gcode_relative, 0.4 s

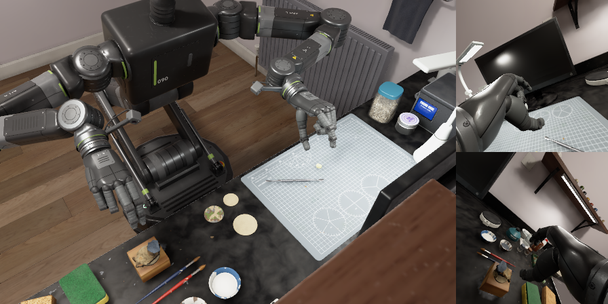R 536 -333 167, 54 -10 -84, 84 -1 54, 66, tips 15 6 124, 24 87 125, 6 87 125, -10 41 66, -22 39 59. L 604 133 135, 67 -23 -70, -74 -12 -67, 47, tips 15 -4 124, 15 -89 124, 6 -44 74, -10 -40 66, -21 -39 60. Camera 972 -411 794, -54 39 -74, 59 81 0

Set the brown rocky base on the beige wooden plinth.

M2
